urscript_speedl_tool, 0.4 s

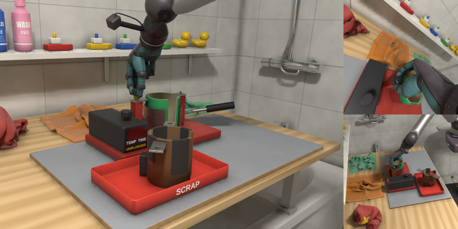R -84 165 829, 0 100 -1, -42 1 91, 21, tips 15 29 124, 24 66 125, 6 65 125, -10 41 57, -21 40 52. Camera 324, 1 26 96, 100 -4 0

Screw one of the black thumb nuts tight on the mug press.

speedl(in_tool([0.001, 0.002, 0.000, 0.01, 0.00, 1.60]), a=5)
rq_move(237)
set_thumb([0.001, -0.006, 0.003])
set_index([0.000, 0.000, 0.000])
set_middle([0.000, 0.003, 0.001])
set_ring([0.001, 0.004, -0.002])
set_little([-0.001, 0.003, -0.001])
